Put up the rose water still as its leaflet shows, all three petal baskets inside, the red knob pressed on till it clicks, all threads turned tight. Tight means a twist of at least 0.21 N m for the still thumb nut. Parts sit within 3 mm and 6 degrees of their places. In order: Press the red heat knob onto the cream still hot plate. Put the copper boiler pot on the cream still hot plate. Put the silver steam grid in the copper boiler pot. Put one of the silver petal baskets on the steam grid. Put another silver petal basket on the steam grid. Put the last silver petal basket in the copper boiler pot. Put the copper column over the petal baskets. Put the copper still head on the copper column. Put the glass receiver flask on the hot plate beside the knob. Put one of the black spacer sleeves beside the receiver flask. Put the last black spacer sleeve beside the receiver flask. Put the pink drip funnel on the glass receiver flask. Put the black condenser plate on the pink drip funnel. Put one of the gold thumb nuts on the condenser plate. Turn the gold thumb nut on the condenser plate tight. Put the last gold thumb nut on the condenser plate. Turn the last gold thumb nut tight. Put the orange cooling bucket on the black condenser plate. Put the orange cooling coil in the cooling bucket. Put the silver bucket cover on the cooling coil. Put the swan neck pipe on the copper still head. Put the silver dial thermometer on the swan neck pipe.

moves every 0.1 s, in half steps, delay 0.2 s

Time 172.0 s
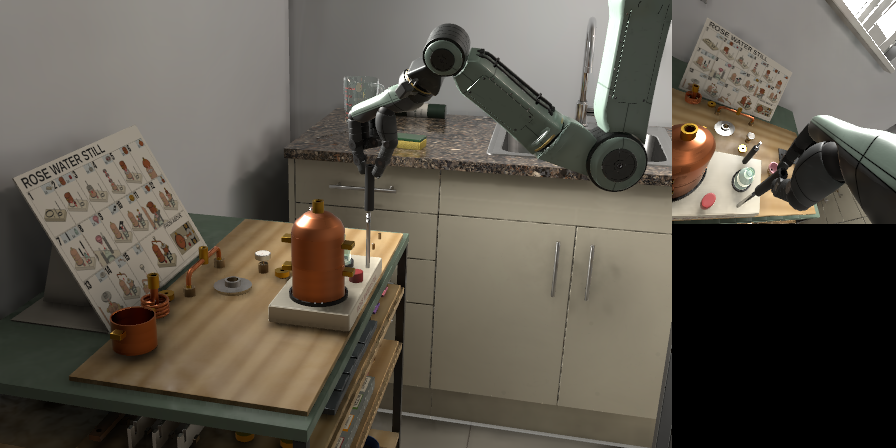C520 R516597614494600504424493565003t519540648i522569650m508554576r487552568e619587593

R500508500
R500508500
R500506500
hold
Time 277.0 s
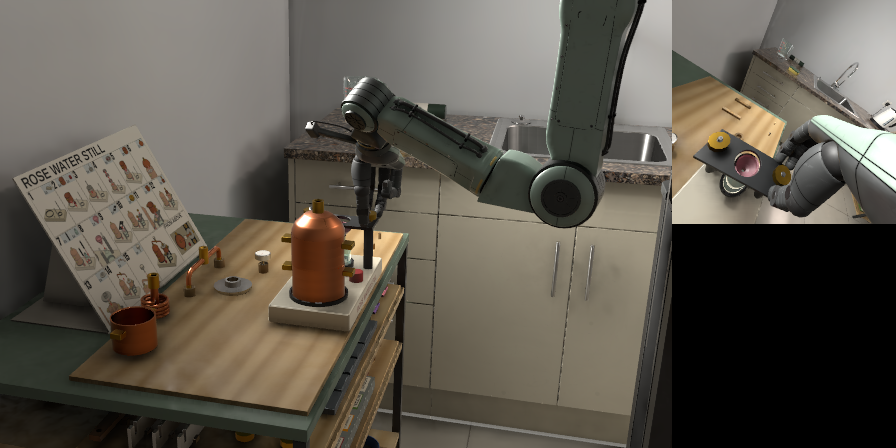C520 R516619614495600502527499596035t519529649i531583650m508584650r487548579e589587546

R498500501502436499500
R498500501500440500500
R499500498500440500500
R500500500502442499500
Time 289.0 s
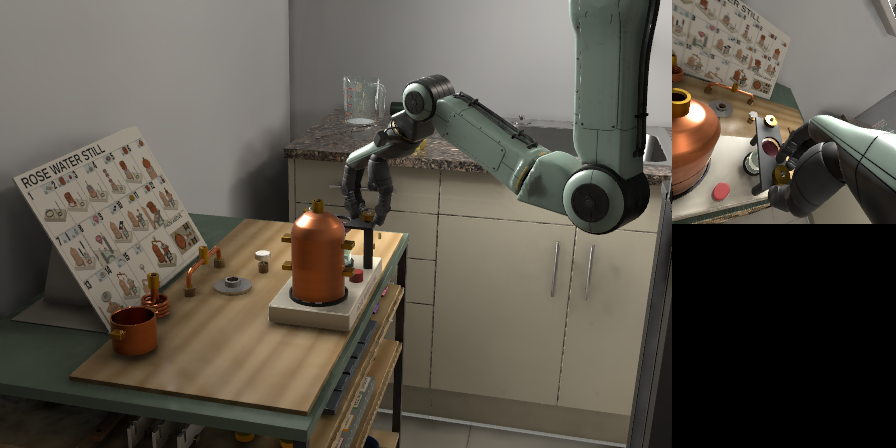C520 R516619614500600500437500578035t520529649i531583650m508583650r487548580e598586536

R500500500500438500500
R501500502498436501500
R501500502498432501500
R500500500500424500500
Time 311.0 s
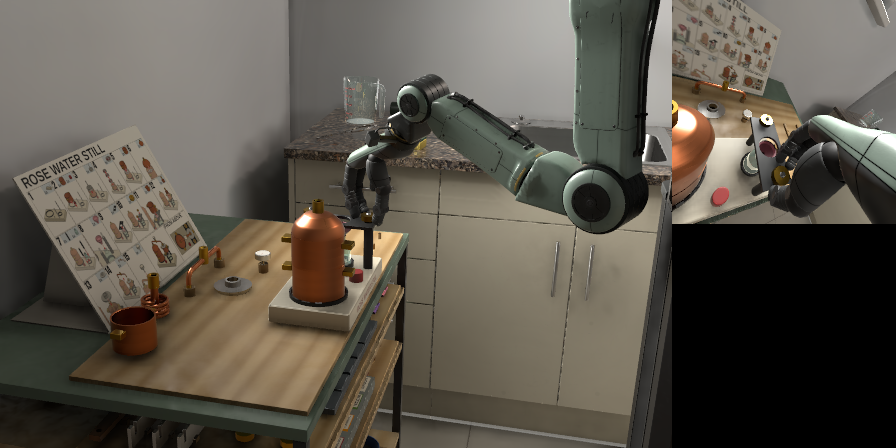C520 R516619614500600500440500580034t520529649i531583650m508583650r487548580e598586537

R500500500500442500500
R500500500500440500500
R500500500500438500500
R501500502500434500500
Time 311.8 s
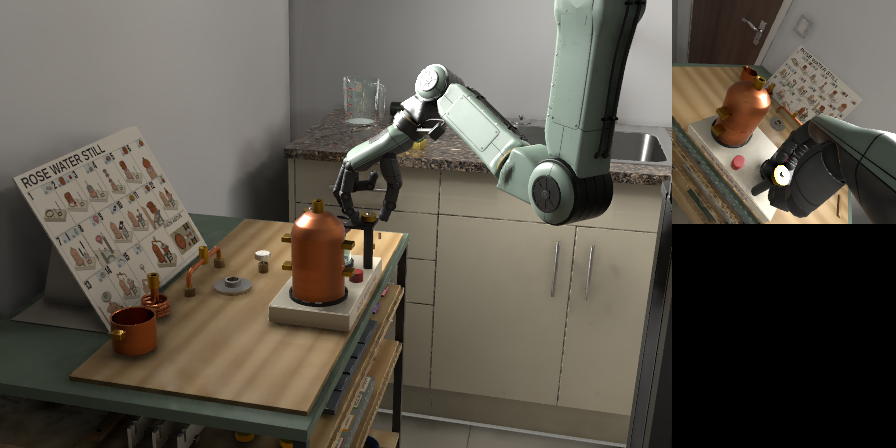C520 R516619614500600500400500503034t520529649i531583650m508583650r487548580e588587547

R501500502497426499500i500495500m500495500
R500498500497452499500t500504500i500496500m500496500
R499500498499476498500t500499500i500499500m500499500
Rt500504499i500498499m500498499r500500499
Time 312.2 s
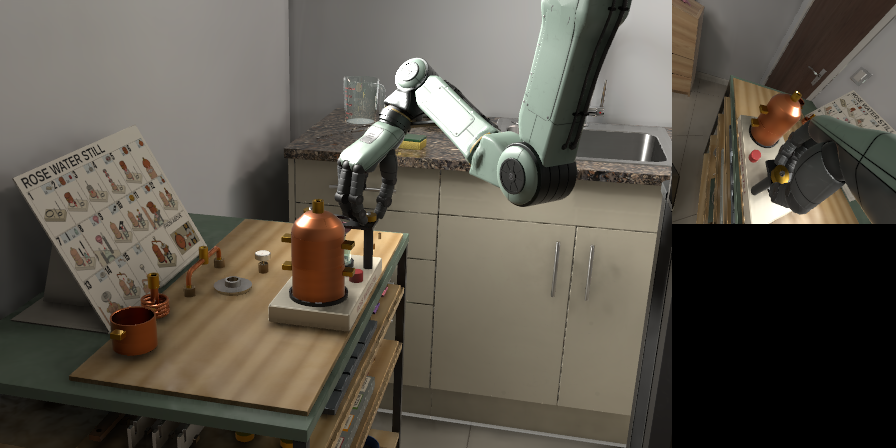C520 R516619614500600500417500444025t520533649i531578650m508578650r487548580e579585563

R499500498500512500500t500510497i499496498m500496498r500500497
R499500498500528500500t501515496i499494498m499494497r500500496
R500500500500554500500
R499500498500580500500t502514496i499495499m499494498r500500497
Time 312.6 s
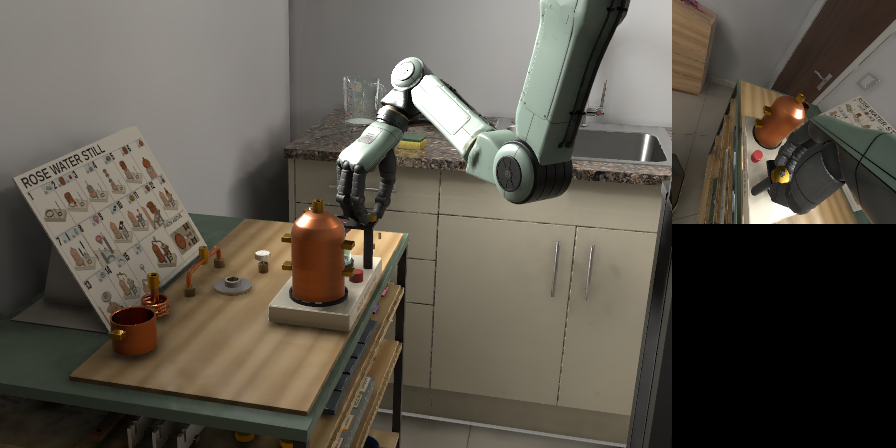C520 R516619614500600500419500441022t519534648i531575649m508576649r487548578e578584565

R499498498500588500500r500500497
R499498498500584500500r500500497
R498500501502578499500m500494498r500501497
R498500501503572501500t502513497r500501497
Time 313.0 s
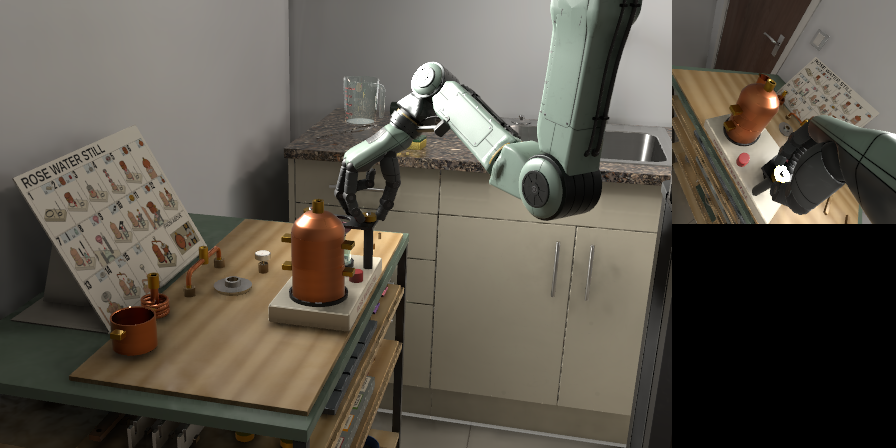C520 R516619614500600499400500495021t519535648i530575649m508576649r487548574e586587552

R500498500503568501500
R500498500502562499500m500495498r500501497
R498500501502558499500
R498500501502558499500
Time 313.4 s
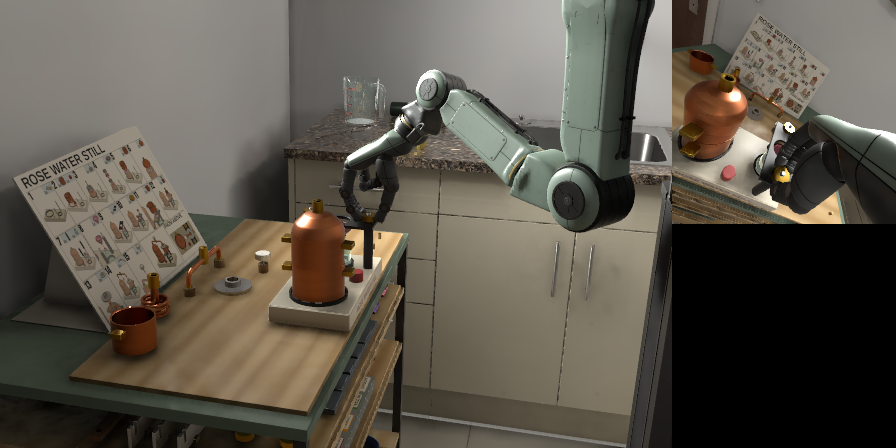C520 R516619614500600499409500542021t520535648i530575649m508576649r487549571e594587539

R500498500500558500500r500502498
R501500502501556502500
R501500502500556500500
R500498500500558500500
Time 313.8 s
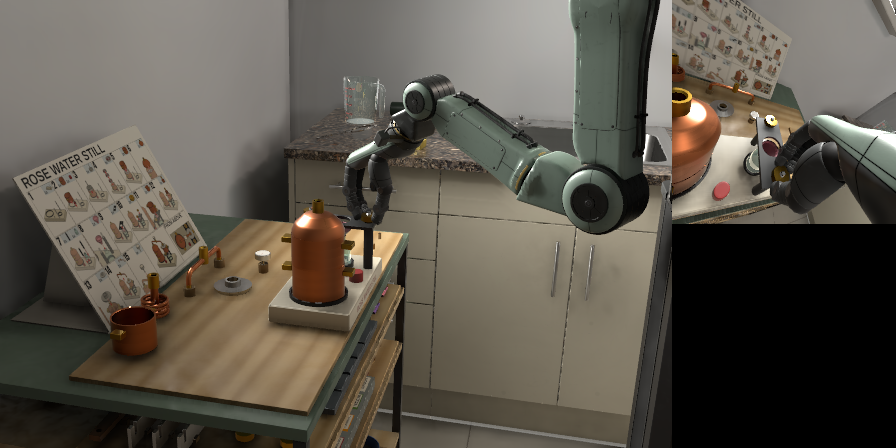C520 R516619614500600499440500580021t520535648i530575649m508576649r486551568e598586537

R501500502500562500500
R501500502499566498500
R501500502499570498500
R501500502499576498500
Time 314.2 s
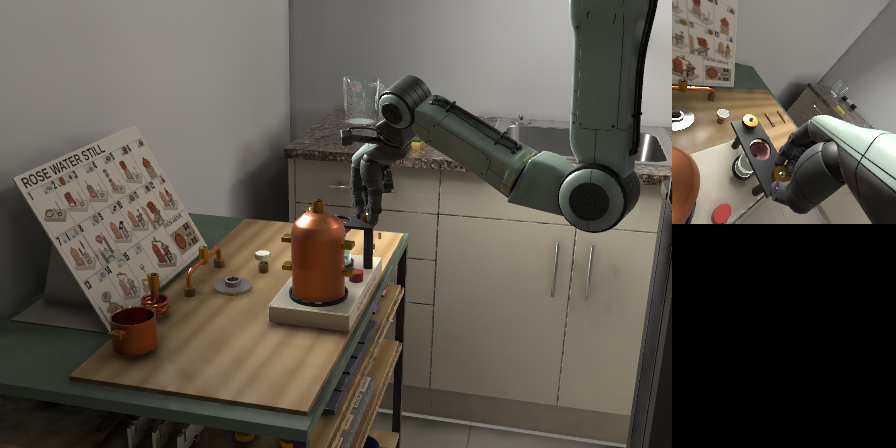C520 R516619614499600500482500598021t519535648i530575649m508576649r486552567e597587540

R501498502499580498500t502510498i499496499m500495499
R501498502499564498500t502503500i500499500m500498500
R501498502499542498500t502499500i500501500m500501500
R502500499499522498500
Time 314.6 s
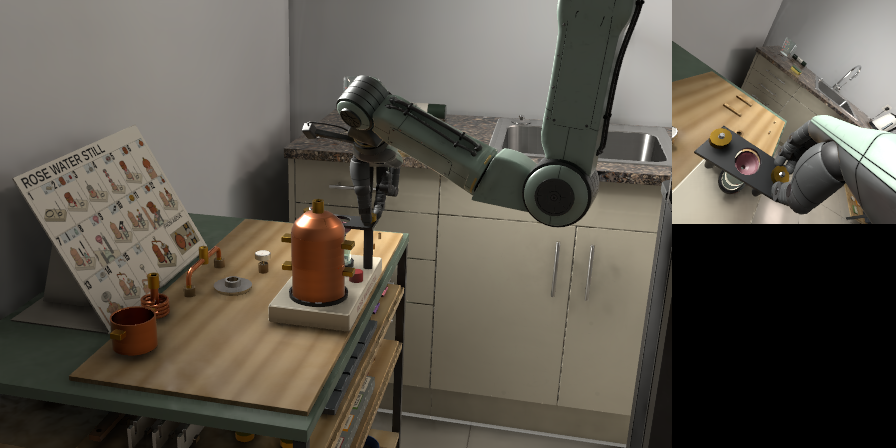C520 R516619614499600500537500593020t517535648i531575649m508575649r486552567e585587547

Rt502499500i500501500m500502500
Ri500501500m500502500
Rt501497500i500503500m500504500
Rt501496500i499505500m500504500
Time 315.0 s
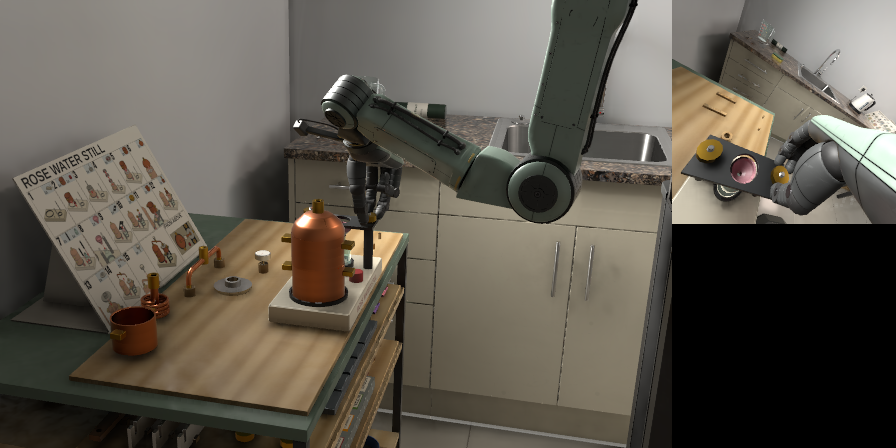C520 R516619614500600501550500587024t518533648i531577650m508577649r486552567e579586550

hold
Ri500503500m500503500r500498505
R500500500500498500500r500496508
R500500500500486500500i501501500r500497509
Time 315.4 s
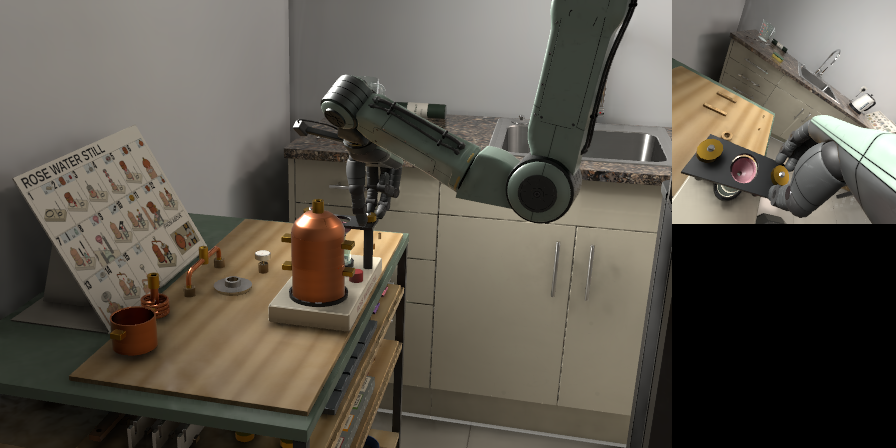C520 R516619614500600500550500587032t519529648i530581650m508581649r486552567e579586550

R500502500498470501500r500499507
R500502500498446501500i500501500r500500505
R502500499501426502500
R501500497501422502500
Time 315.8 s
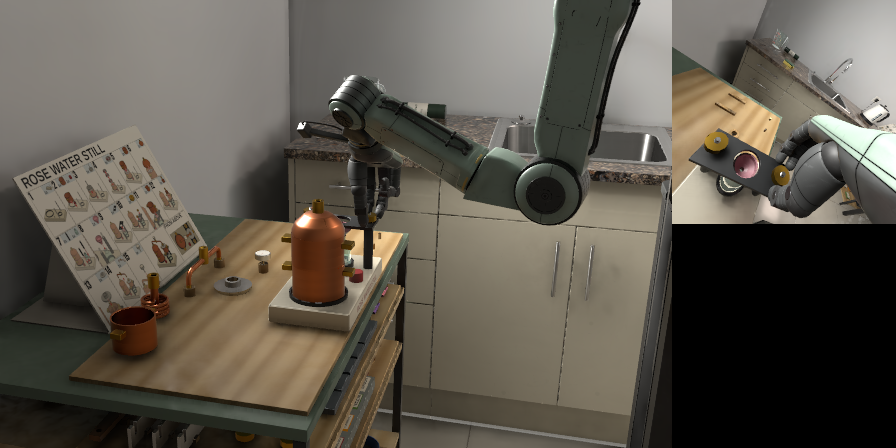C520 R516619614500600500540500592034t519529648i531582650m508583649r487548576e582587549

R502500499501428502500
R500500500501432502500
R500500500501436502500
R500500500501440502500
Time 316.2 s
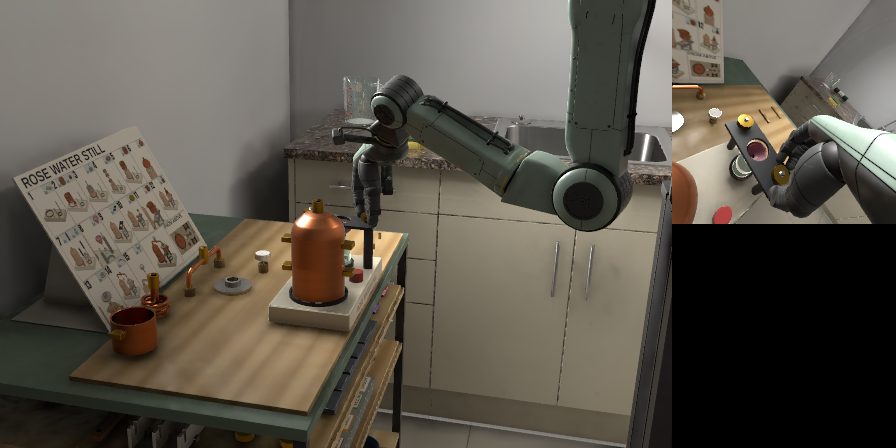C520 R516619614500600499479501598034t519529648i531583650m508583649r487548579e595587542

R500500500501442502500i500501500
R500500500501444502500t500503500i500497500m500497500
R501500502500444500500t500507500i500494500m500493500
R500500500500444500500t500510500i500490500m500490500
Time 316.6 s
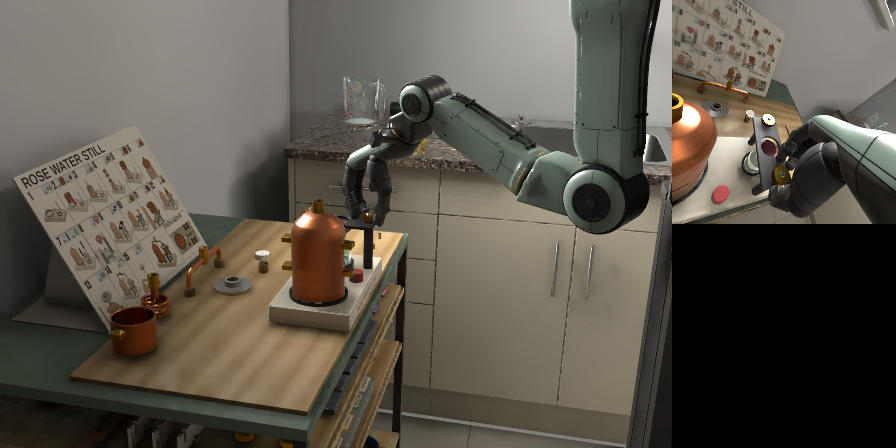C520 R516619614500600500437500578035t519529648i531583650m508583649r487548579e599586537

R500500500500446500500t500502500i499500500m500499500
R501500502500456500500t501509498i499498499m500499499r500500499
R501500502500470500500t502520493i499494497m500494496r500500496
R500500500500486500500t503528490i499488496m499489495
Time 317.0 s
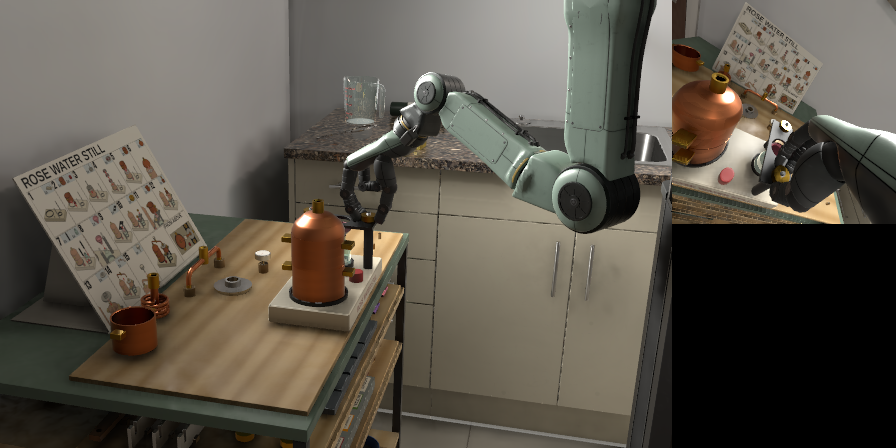C520 R516619614500600500411500546024t519534649i530578650m508577650r487548579e595587538

Rt502525491r500500496
R498498501498502501500t502526491i498486496m499489496r500500497
R496498500500508500500m500489496r500500497
R496498502500518500500r500501497
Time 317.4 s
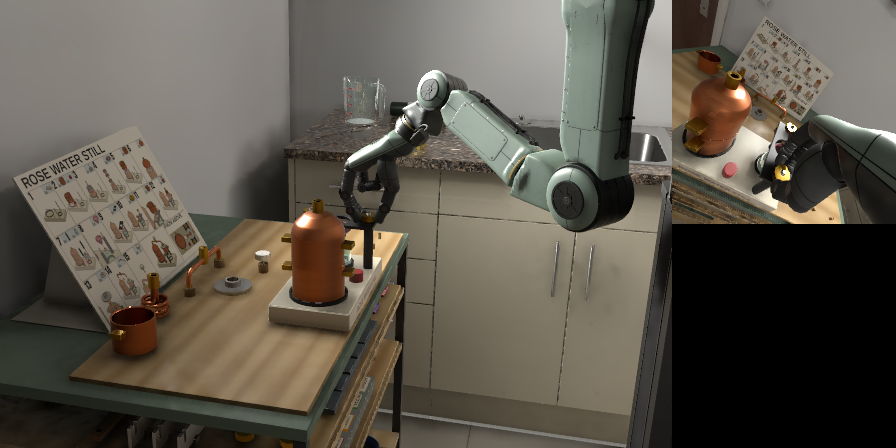C520 R517619614500600500407500537019t520538648i531577649m507575648r487549575e593587539

R498498501500530500500t503527490r500501497
R498498501500546500500
R498498501500556500500r500501497
R499498503502560499500
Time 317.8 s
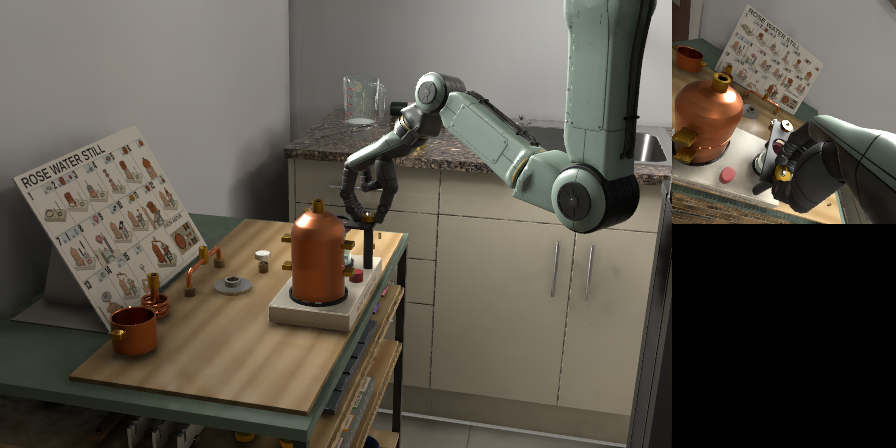C520 R516619614500600499415500553019t517537648i530576649m508575649r487550571e595587538

R499498503502560499500
R499498503502558499500t509527490r500501498
R502498504500560500500
R502498504500564500500
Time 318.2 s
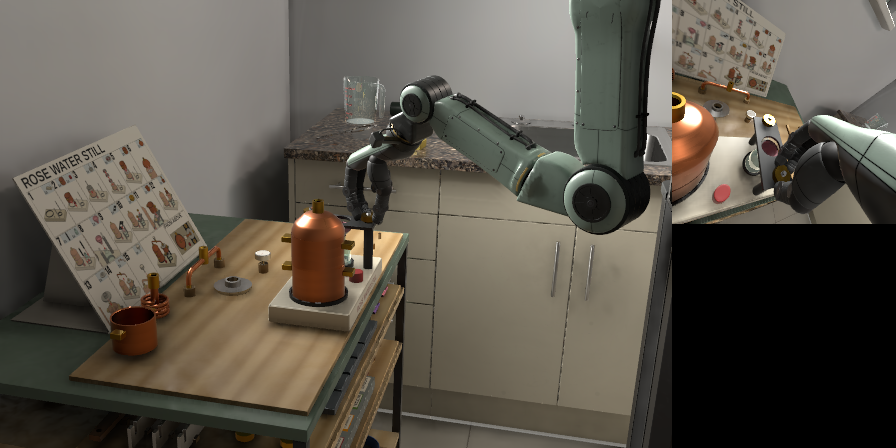C520 R516619613500600499446500584018t514538647i530575649m508576649r487550568e599586537

R501498502500566500500t512527491i498489497m499488495r500501500
R501498502501572497500
R499498503499568498500t515527491m499487495
R497498503499550498500t515527490m500491496
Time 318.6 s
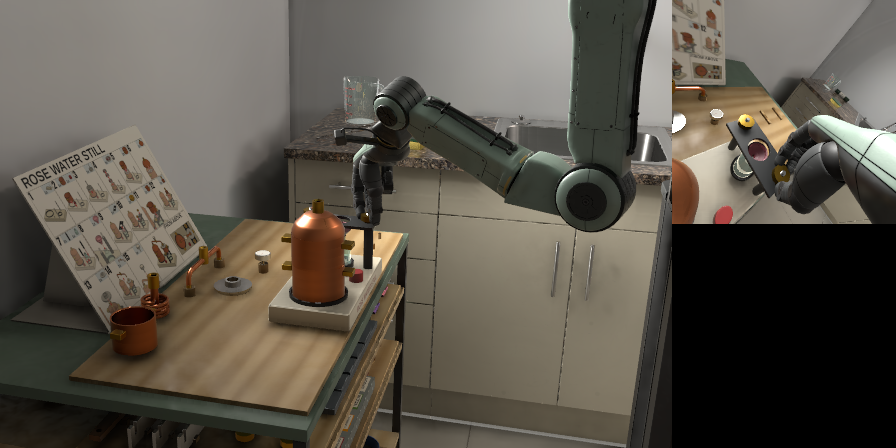C520 R516619614499600500484500599018t512538647i531575649m508576649r486551567e596587541

R497498503499532498500
Rt518527490i497488495
R499498503500506500500
Rt520528490
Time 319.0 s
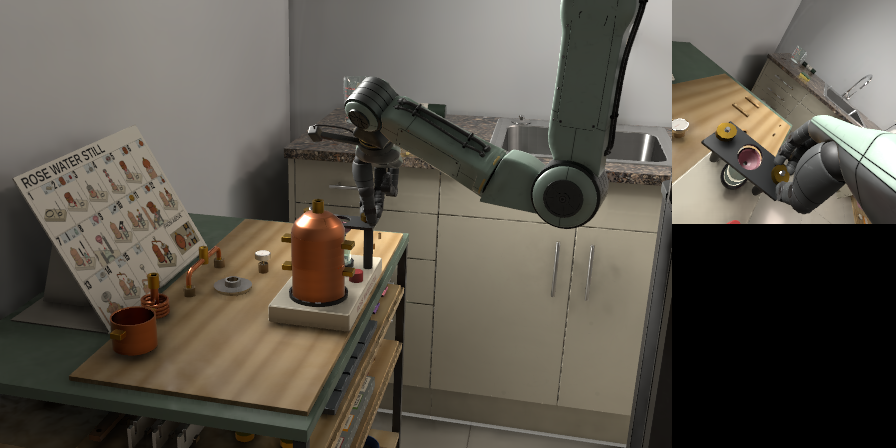C520 R516619614499600500522500597017t511538647i531575649m507574648r486552567e588587546

hold
R500500500500500500500
Rt521528490i497487496
Rt512527490
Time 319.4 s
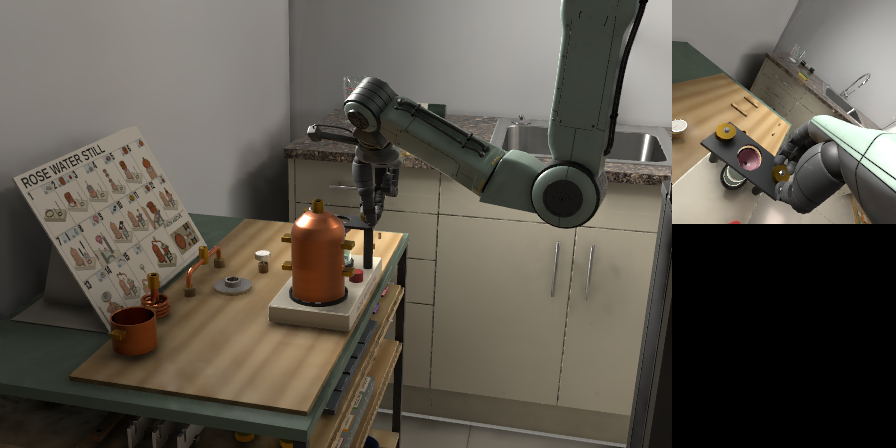C520 R516619613499600500523500597017t517538648i531575649m507574648r486552567e588587546

hold
Rt506519494i497490497m500492497
Rt502506498i499497499m500498499
Rt500499500i500501500m500501500
hold
Rt501500500i500501500m500501500
Rt501500500i500501500m500501500
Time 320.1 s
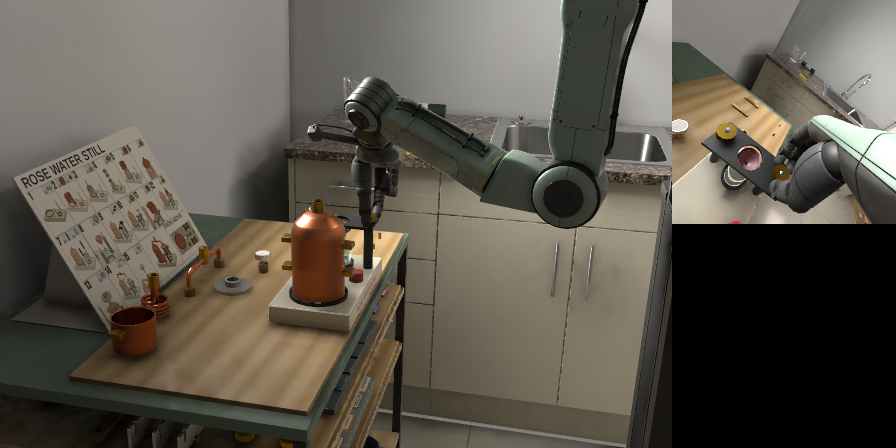C520 R516619613499600500522500597021t521536648i532577649m507576648r486552567e588587546

Rt501498500i500503500m500504500
Rt500492500i499508500m500508501r500498504
Rt499491500i499508500r500499506
Rt498491500i499505500m501504501r500499506
Rt498497500i500500501r500499507
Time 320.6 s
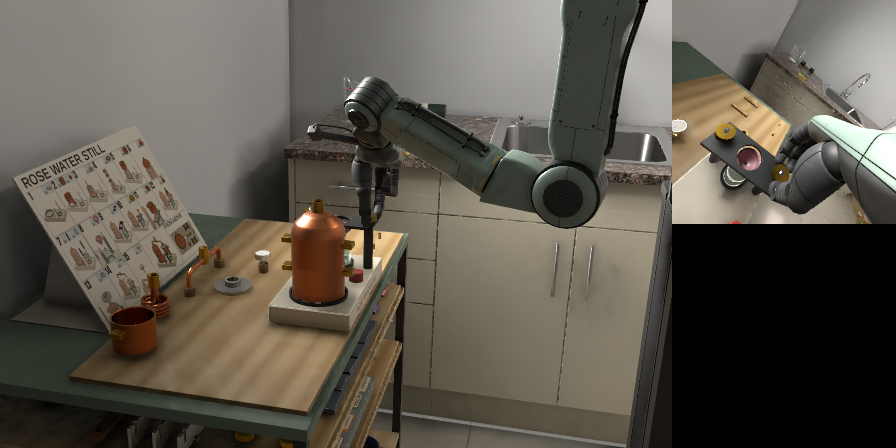C520 R516619614499600500523500597027t522534648i532581649m507580649r487552568e588587546

Rt499501500r500499506
Rr500498505
Ri500499500
hold
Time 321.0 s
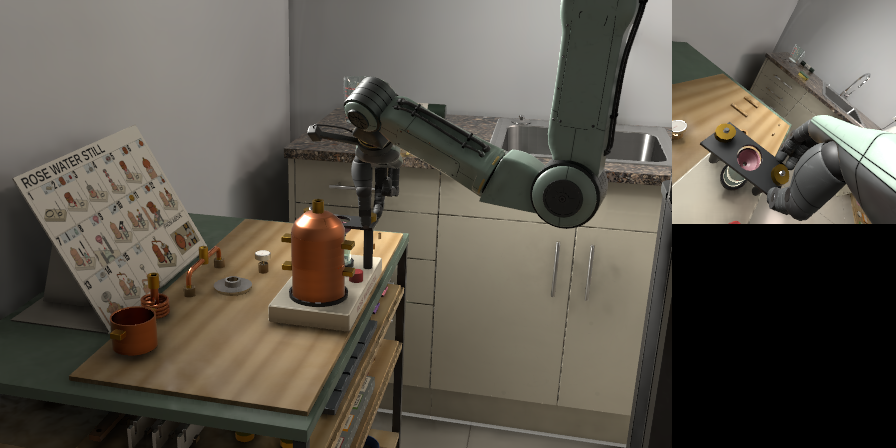C520 R516619614499600501523500597039t520526648i531585650m508584650r487550577e588587546

R498498501r500500501
R498484501499502498500
R496466502t500498500i499503499m500503500
R490448497500498500500t500494500i500506499m500507500
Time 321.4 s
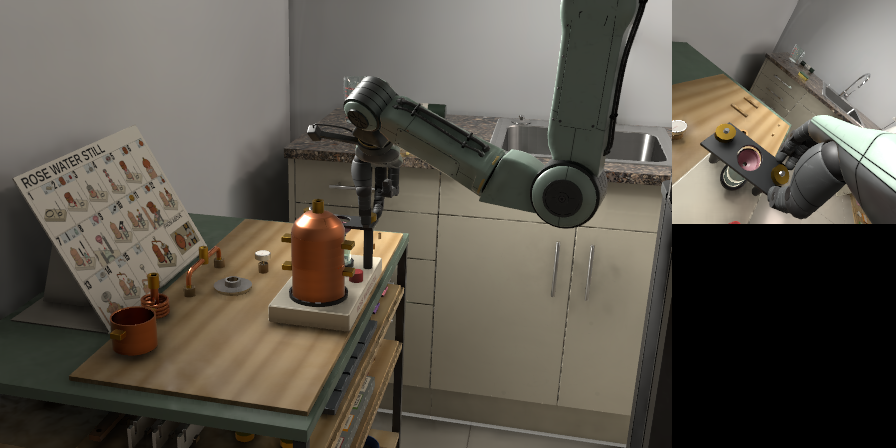C520 R516619614499600500523500597037t520528648i531584650m508584650r487548580e588587546

R475436491500492500500t500491500i500510500m500510500
R444442479500482500500t500489500i500511500m500511500
R417456471499474498500t500488500i500511500m500511500
R400470467499470498500t500488500i500511500m500511500
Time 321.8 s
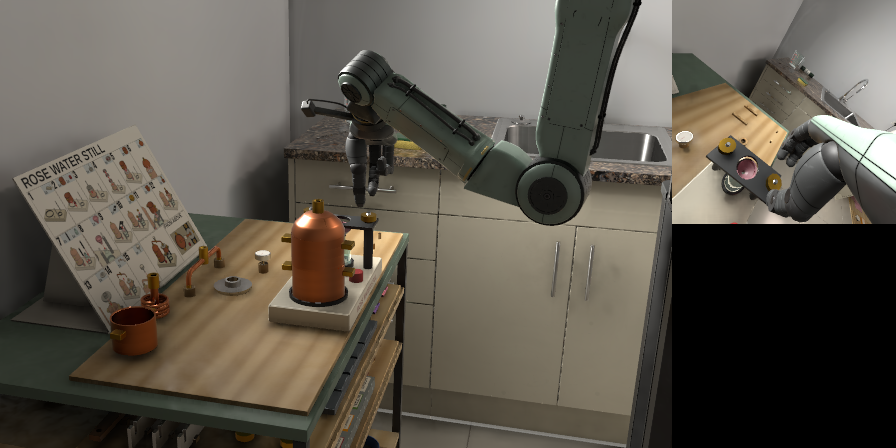C520 R513608613499600501521499598047t520523648i531590649m508590650r487549580e582587549

R396482467500470500500t500488500i500511500m500511500
R396494467498468501500t500490500i500509500m500510500
R397500464499468503500m500506500
R398504461501468502500
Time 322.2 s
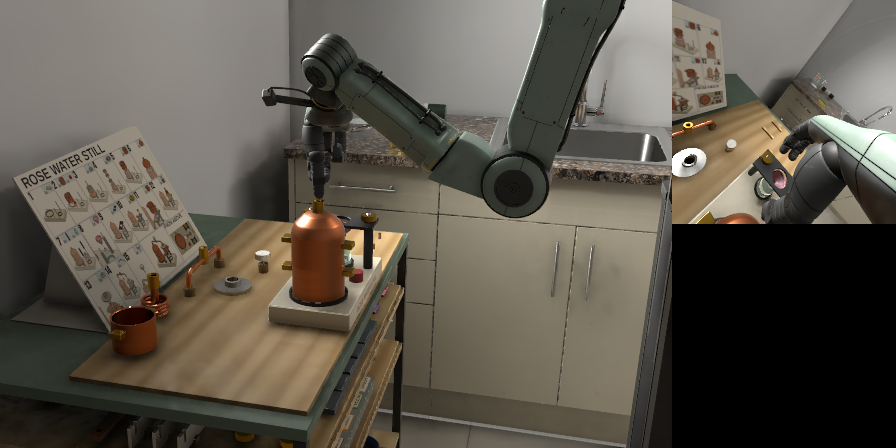C520 R490601605501600501497499600079t519507648i531606650m508605650r487549580e569585552

R400510456501468502500
R404514448499468503500
R408518442499468503500
R412520438499468503500
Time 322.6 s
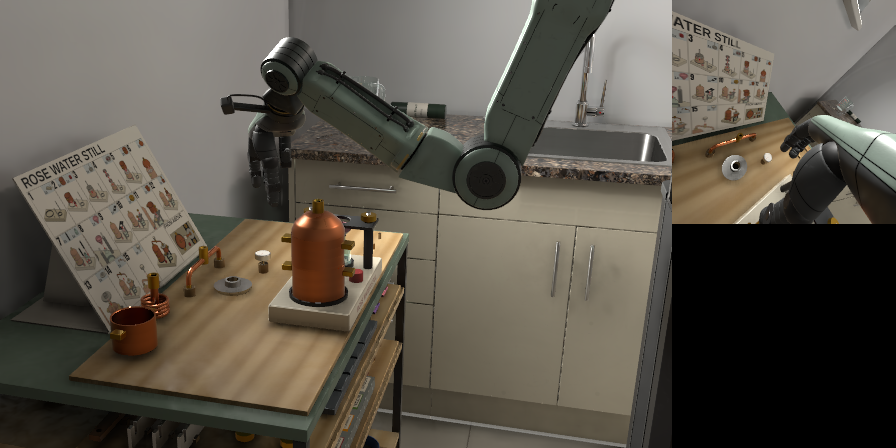C520 R468602596501600501473499596087t519503648i531609650m508609650r487549580e558582552

R417524432499466503500
R421528428501468502500
R426530424499468503500
R430534423499470503500
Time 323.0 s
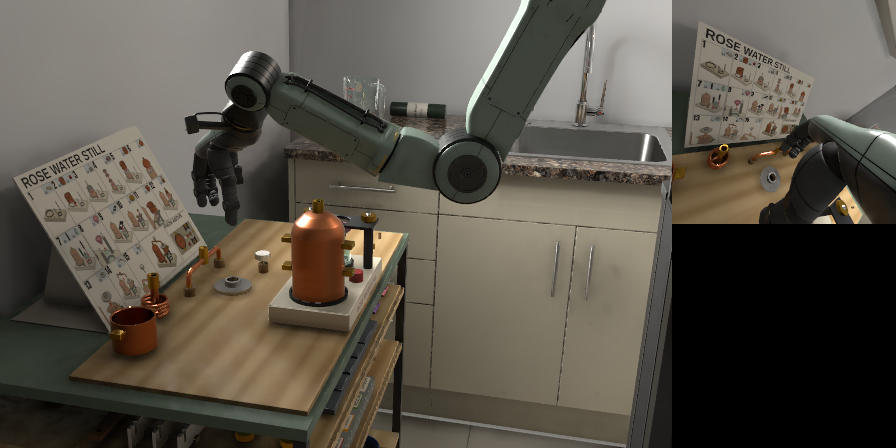C520 R448607582500600501450499587087t519503648i531609650m508609650r487549580e549579550

R434538423499470503500
R436544422500470504500
R439550425499472503500
R446552436499476503500
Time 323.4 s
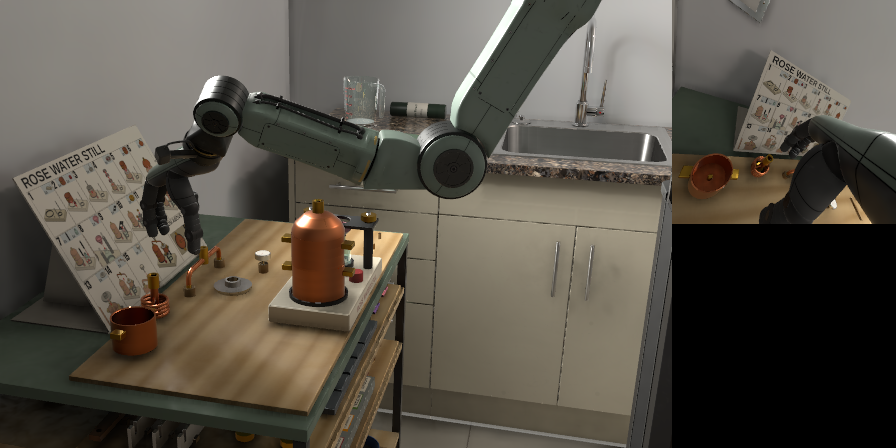C520 R433614565500600502431499573087t519503648i531609650m508610650r487549580e542575546

R455554447499480503500
R468554463499486503500
R478546479499490503500
R490536491
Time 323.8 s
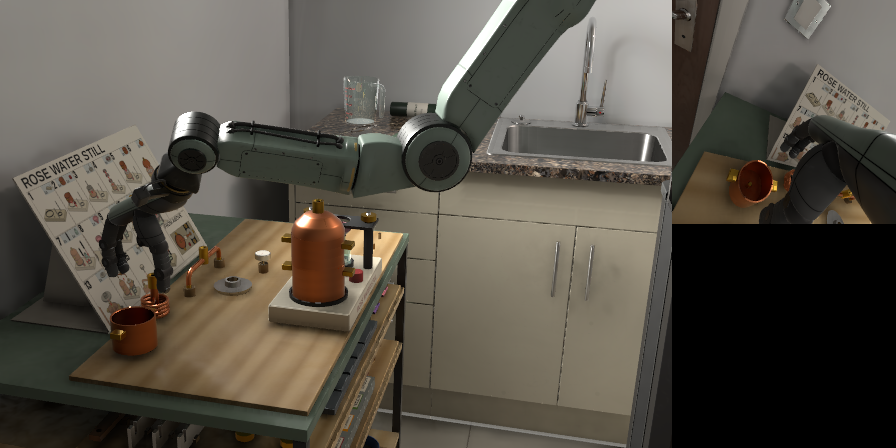C520 R421626552500600502420499560087t520503648i531609650m508610650r487549580e535572542

R497526499
R500518500
R501512502
R501508502
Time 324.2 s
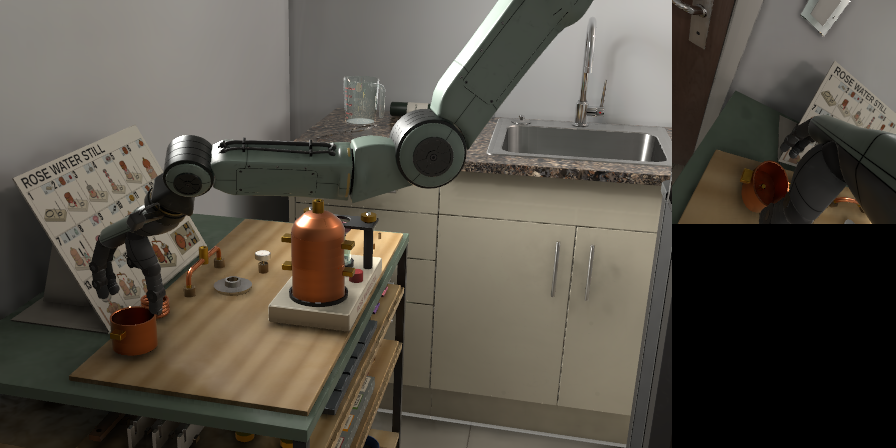C520 R419632549499600502418498557087t520503648i531609650m508610650r487549580e533570541

hold
R500502500
hold
hold
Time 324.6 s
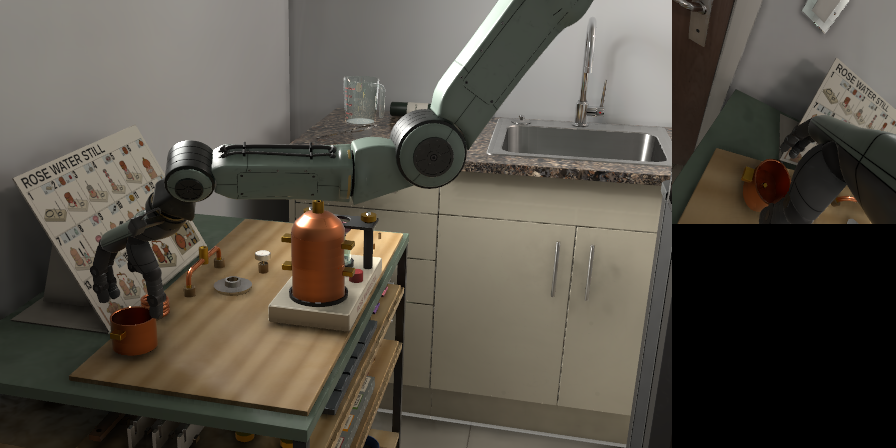C520 R419634550498600501418498557087t520503648i531609650m508610650r487549580e533570541

R500502500
R500510500
R503520501
R503528501
R500532500
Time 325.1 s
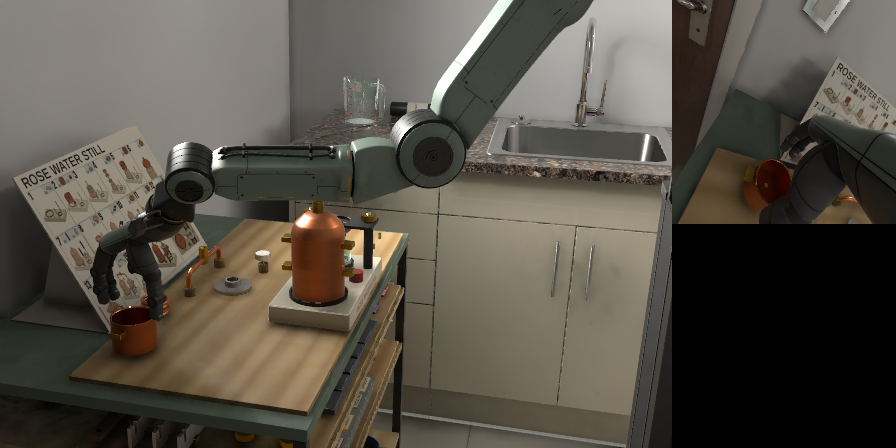C520 R419635550498600501418498557087t520503648i531609650m508610650r487549580e533570541

R498524501
R500516500
R502508499
hold
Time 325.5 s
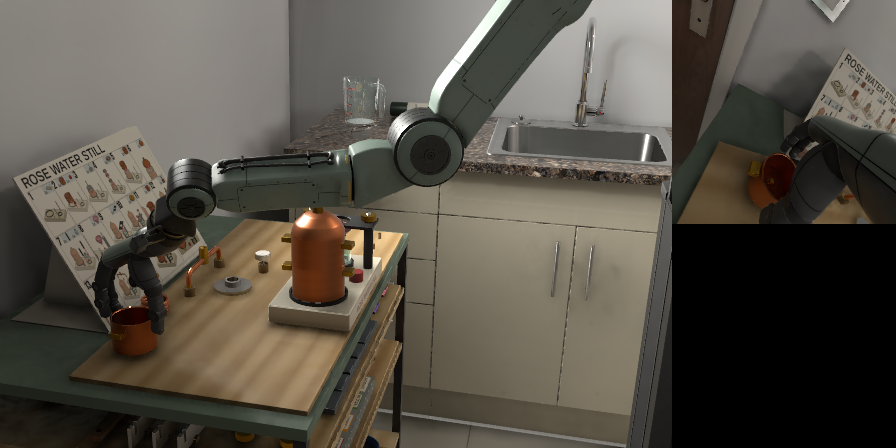C520 R419641550499600501418498557087t520503648i531609650m508610650r487549580e532569541

R500500500
Rt500504500i500497500m500498500
Rt500507500i500494500m500495500
Ri500494500
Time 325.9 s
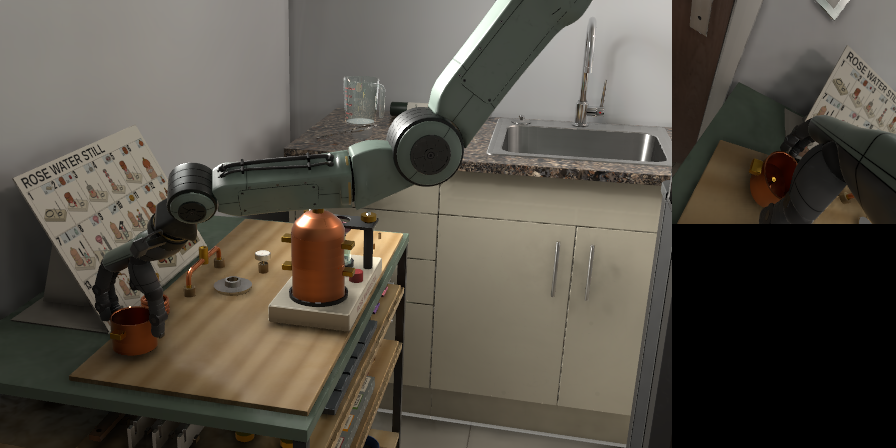C520 R419642550498600501418498557087t520503648i531609650m508609650r487549580e532569541

Rt500506500i500494500m500495500
Rt500505500i500494500m500495500
Rt500505500i500494500m500495500
Rt500505500i500494500m500495500
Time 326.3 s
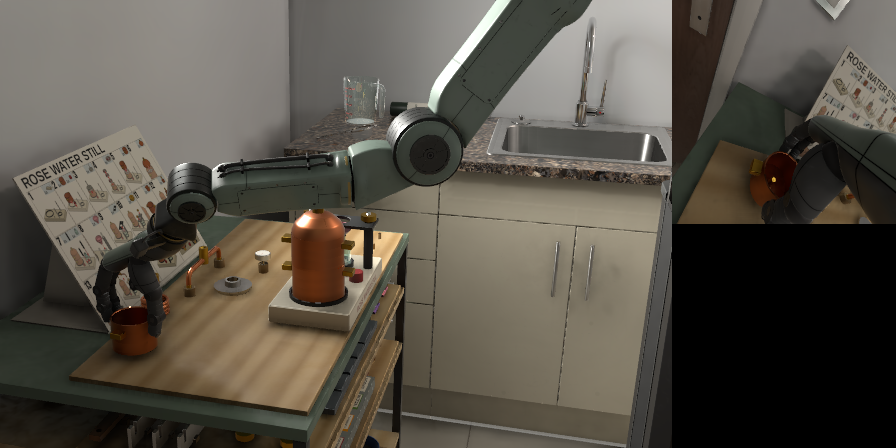C520 R419642550498600501418498557074t520510648i531602650m508604650r487549580e532569541

Rt500500501i500500501m500495500
Rm500495500
Ri500499500m499500500
Rt501512499i499494499m500496499r500500498
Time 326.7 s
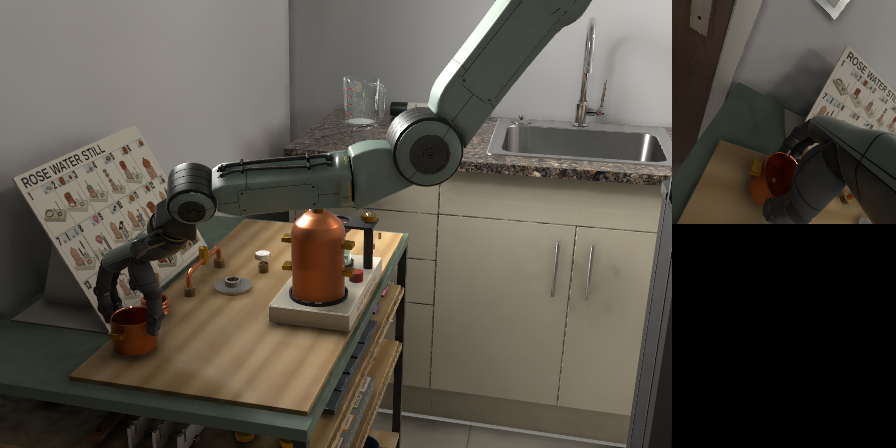C520 R419642550498600501418498557068t519512649i531599650m508598650r487549580e532569541

Rt501524497i499489499m500492498r500500496
Rt502531495i499486499m500487498
Rr500500496
Rt502529495i499483498m500485497r500500497
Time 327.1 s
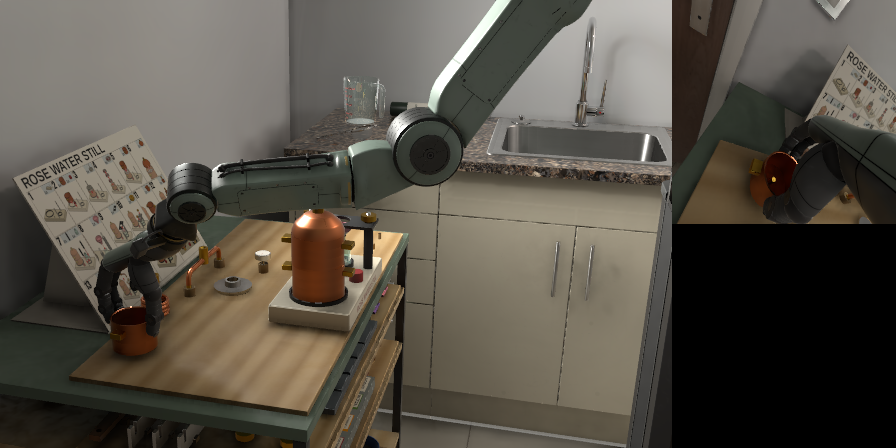C520 R419642550498600501418498557064t520514649i531598650m508598649r487549577e532569541

Rr500500497
Rr500501497
R500498500
R501486502r500501497
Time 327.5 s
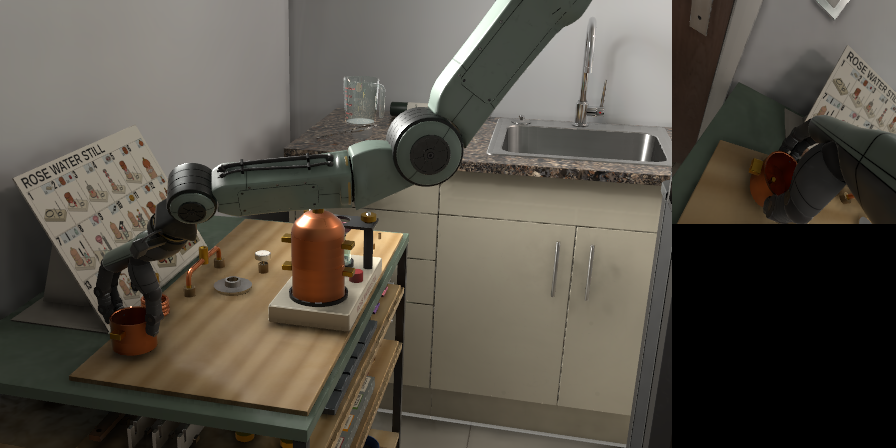C520 R419642550498600501418498557063t520515649i531598650m508597650r487549573e532569541

R503468503
R512448513r500501497
R521436526500498500500
R534430547
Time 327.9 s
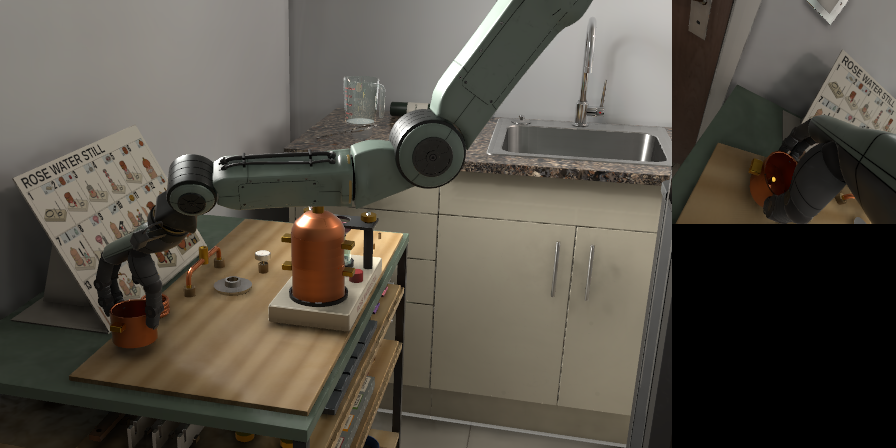C520 R420638550498600501418498557063t520515649i532598650m508597650r487550570e533570541

R543430564500498500500i498484498r500501498
R549436577
R553444582499498498500
R555452583
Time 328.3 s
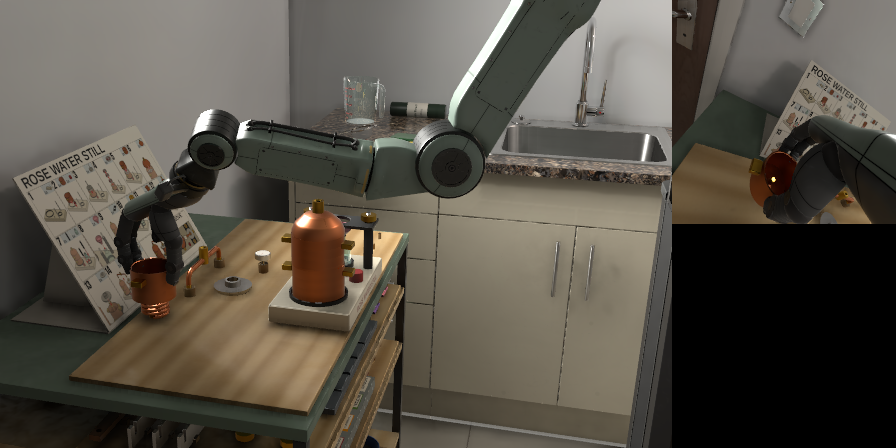C520 R426625559498600501417497556063t520515649i531598650m508597650r486551568e541575545

R555454583500498500500
R562458583
R567460581
R572464577501498497500
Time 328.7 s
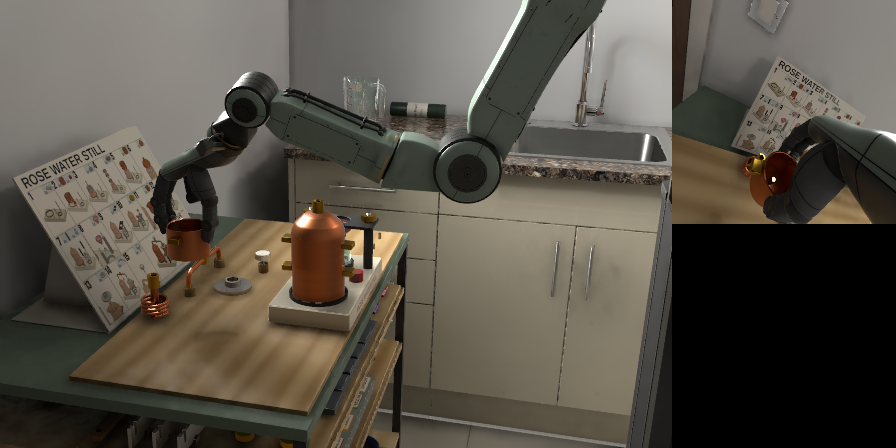C520 R440612579497600501416497555063t520515649i531598650m508597650r486551567e550579551

R576468571
R585470565
R589472559500498500500
R593476553
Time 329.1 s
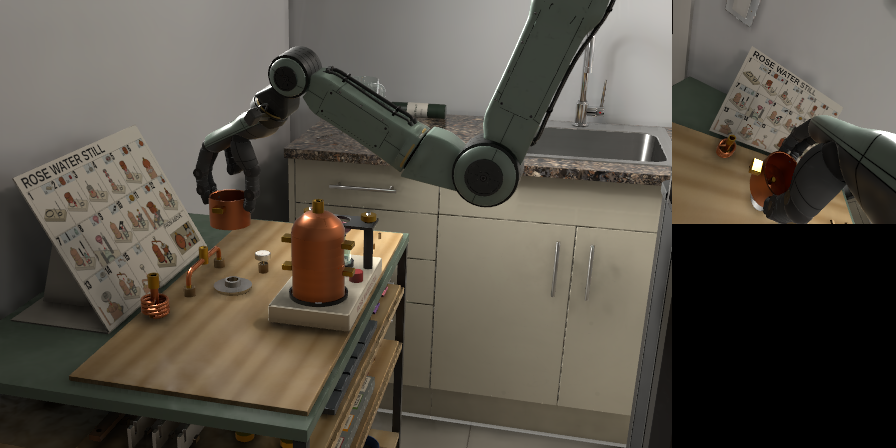C520 R454606594498600501416498554063t520515649i531598650m508597650r486551567e559582556

R598480549501498497500
R600484544501498497500
R598488540499498498500
R593494538499498498500
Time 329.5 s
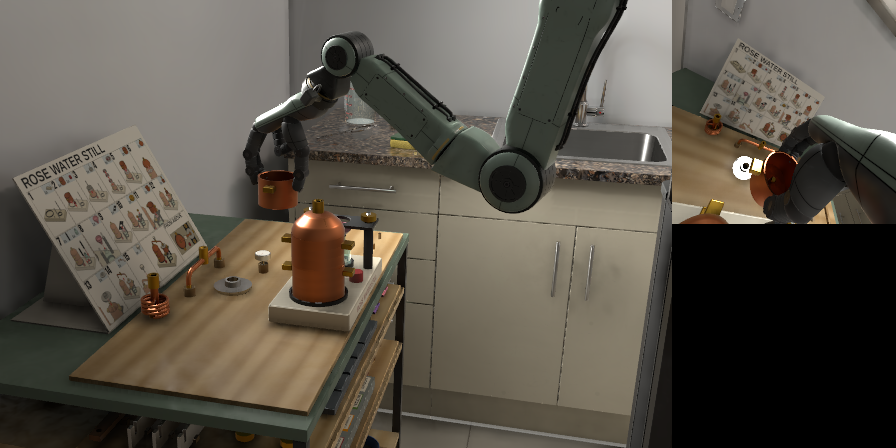C520 R475600606497600501415497553063t520515649i531598650m508597650r486551567e570585556

R583500533
R568510529
R550516523
R528518515
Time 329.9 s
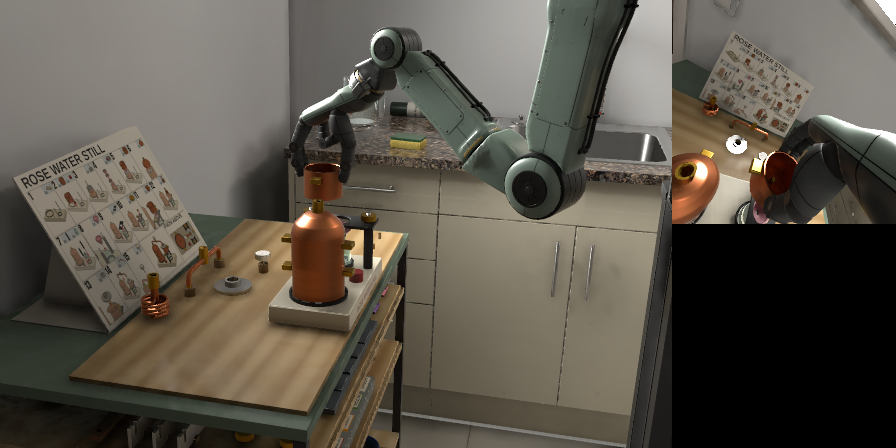C520 R497599615497600501414497551063t520515649i531598650m508597650r486551567e580586553

R512518508
R504516505502498499500
R501510502
R500506500
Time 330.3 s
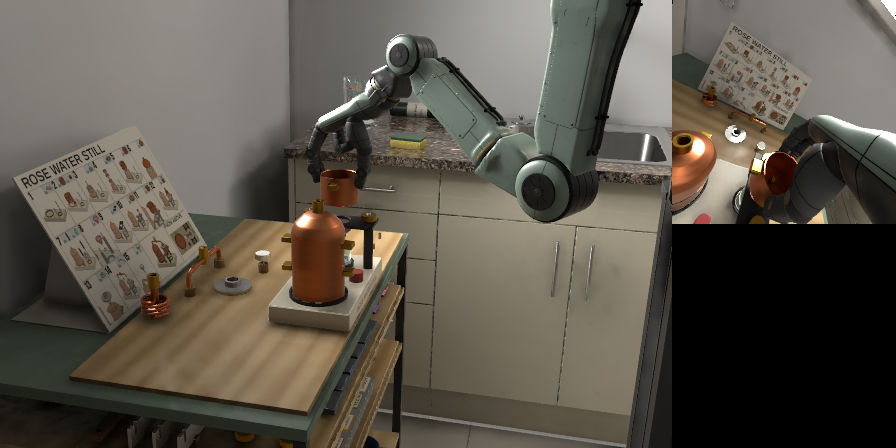C520 R503603618498600501414498551063t520515649i531598650m508597650r486551567e584587551

hold
R501502497
hold
R500498500
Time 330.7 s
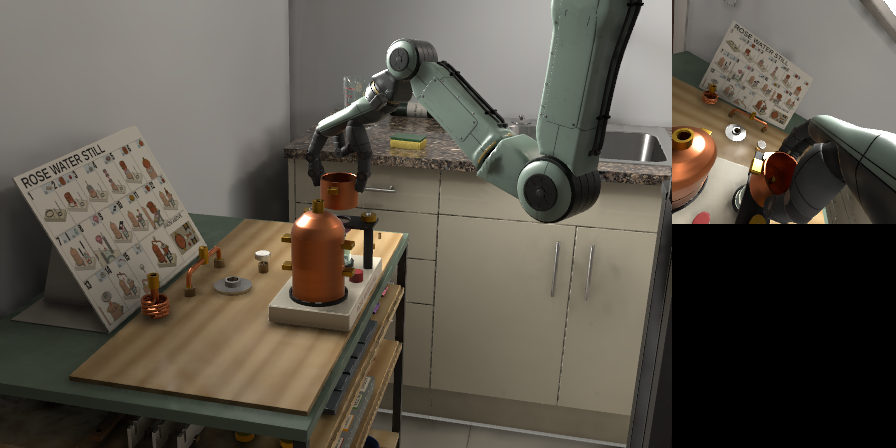C520 R503604618498600501414498551063t520515649i531598650m508597650r486551567e585587550

hold
hold
R500500500
R500502500
R500506500
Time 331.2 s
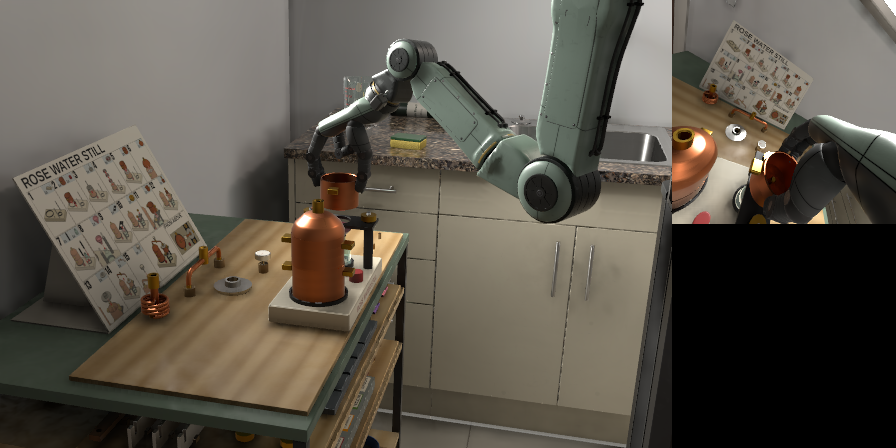C520 R503604618498600501414498551063t520515649i531598650m508597650r486551567e585587550

R500510500
R502510499
R502510499
R500508500
